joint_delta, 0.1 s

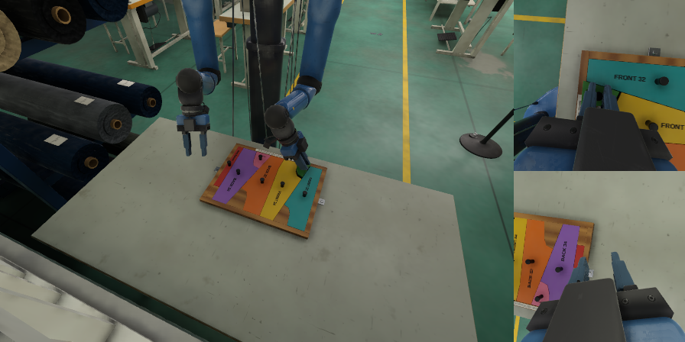R joints -10 -4 126 0 -91 3, 485 -144 127, 49 9 -87, 13 -99 -3, 42. L joints -18 -3 109 -32 -110 80, 406 225 45, 4 51 -86, 96 -27 -12, 14. Torso joints 706. Base. Camera 997 161 684, -63 -12 -76, -17 98 -1

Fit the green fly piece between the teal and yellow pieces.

L499505489501507505486 B500500500
